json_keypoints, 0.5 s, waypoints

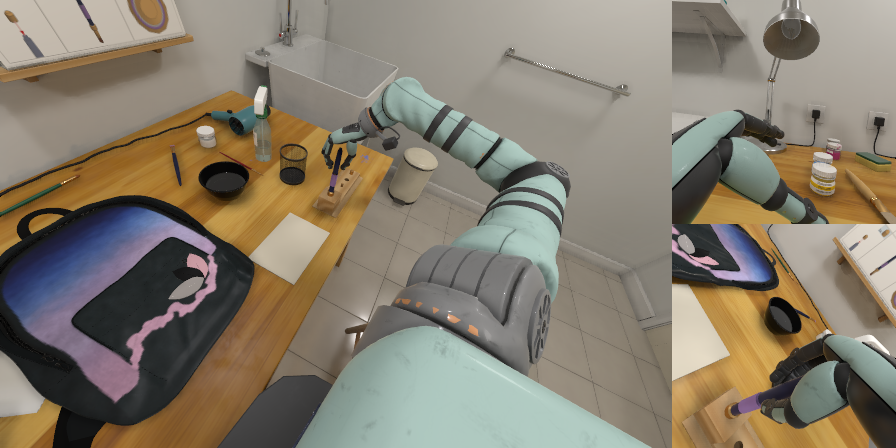R 389 -523 161, -1 -1 -100, 90 43 -1, 18, tips 12 24 104, 20 54 106, 6 55 105. L 341 449 119, 74 -52 -43, -67 -62 -41, 81, tips 13 10 103, 18 -89 104, 3 -89 105. Base. Head -55 43. Camera 150 -68 533, 26 -60 -76, -80 -57 18
{"right": {"points": [389.6, -522.2, 281.5, 371.9, -531.0, 161.6, 405.8, -514.7, 161.3], "thumb": [12.4, 24.2, 104.5], "index": [20.5, 54.3, 105.7], "middle": [5.5, 54.6, 105.3]}, "left": {"points": [252.6, 511.0, 171.1, 307.2, 417.7, 98.8, 374.9, 479.7, 139.9], "thumb": [12.7, 10.3, 103.3], "index": [17.8, -89.0, 104.3], "middle": [3.4, -89.5, 105.3]}, "base": [0.0, 0.0, 0.000], "head": [-0.960, 0.749]}

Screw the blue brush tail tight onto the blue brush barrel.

{"right": {"points": [390.3, -522.4, 282.0, 383.0, -540.9, 162.1, 397.6, -505.0, 161.9], "thumb": [12.5, 24.1, 104.6], "index": [19.5, 55.2, 105.5], "middle": [5.5, 54.4, 105.3]}, "left": {"points": [253.1, 510.8, 170.9, 307.9, 417.6, 98.5, 375.5, 479.6, 139.7]}, "head": [-0.959, 0.748]}
